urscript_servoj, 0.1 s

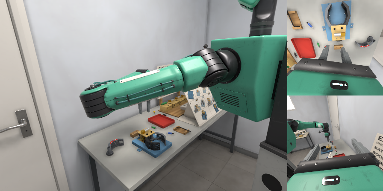R joints 51 45 -34 98 -44 66 -61, 582 -147 435, -7 100 -7, 100 7 5, 110. L joints 45 73 -51 129 -102 93 -125, 422 347 191, 1 -1 -100, -6 100 -1, 40. Torso joints 704. Base. Camera -344 689 546, 87 -39 -30, -42 -91 -5
servoj([0.8829, 0.7848, -0.5936, 1.7190, -0.7673, 1.1488, -1.0709]) # right
rq_move(0) # right
servoj([0.7907, 1.2698, -0.8977, 2.2596, -1.7878, 1.6271, -2.1734]) # left
rq_move(162) # left
set_torso([0.704])
set_base([0.000, 0.000, 0.0000])

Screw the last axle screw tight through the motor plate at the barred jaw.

halt
